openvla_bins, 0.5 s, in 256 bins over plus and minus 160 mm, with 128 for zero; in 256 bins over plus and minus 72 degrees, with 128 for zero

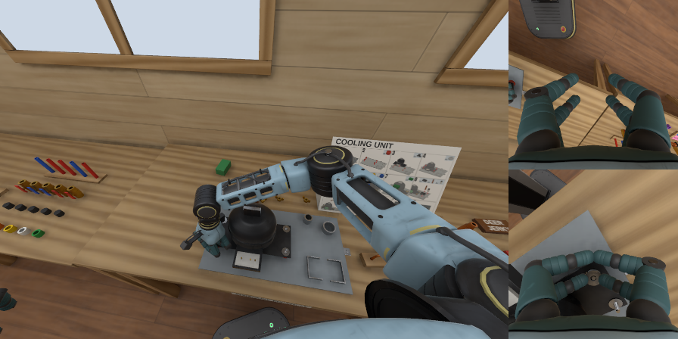R -142 255 568, -11 78 61, -77 -45 44, 0, tips 19 -6 108, 19 7 109, -19 15 109, -19 -15 109. L -452 252 274, 0 70 72, -96 21 -20, 40, tips 18 28 131, 19 -28 131, -19 -28 131, -19 28 131. Base. Camera 623, 0 -70 -72

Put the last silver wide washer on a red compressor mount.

128 133 132 128 128 128 0 128 128 128 128 128 128 128 128 128 128 128 128 128 128 128 128 128 128 92 128 128 128 128 128 128 128 128 128 128 128 128 128 128 128
